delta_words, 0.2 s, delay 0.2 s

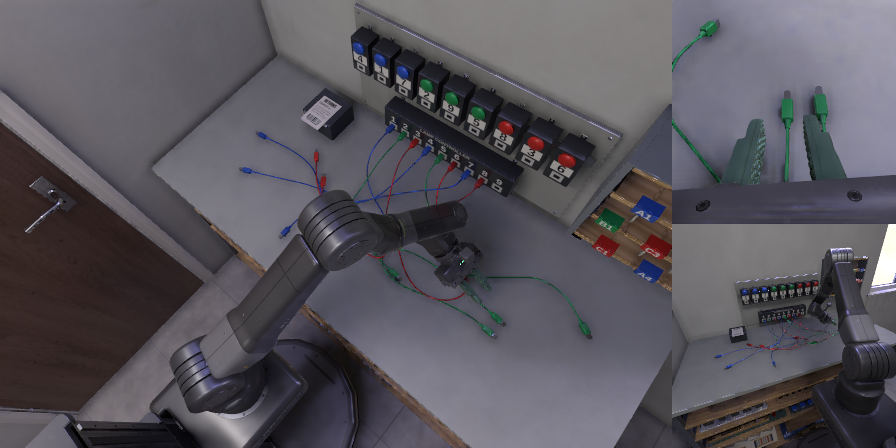R 232 1063 303, 58 59 -57, -70 0 -71, 30. Base. Camera 1145, -11 90 43, 99 12 0

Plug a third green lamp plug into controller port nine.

R right 35 down 43 near 36 cw 3 close 4 B500500500
